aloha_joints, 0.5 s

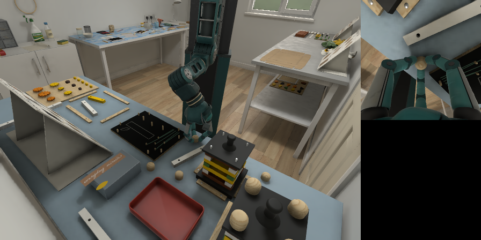R joints 11 -6 100 40 -97 88, 342 23 21, 0 0 -100, -9 -100 0, 22, tips 0 -19 153, 17 10 152, -17 10 152. Torso joints 798. Base. Camera 900 75 501, -80 -16 -58, -23 97 3
[0.185, -0.110, 1.746, 0.701, -1.685, 1.542, 0.15, 0.000, -0.019, 0.153, 0.017, 0.010, 0.152, -0.017, 0.010, 0.152, 0.798, 0.000, 0.000, 0.000]

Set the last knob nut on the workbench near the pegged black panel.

[0.185, -0.111, 1.737, 0.700, -1.675, 1.534, 0.05, 0.000, -0.014, 0.151, 0.011, 0.007, 0.149, -0.011, 0.006, 0.149, 0.798, 0.000, 0.000, 0.000]
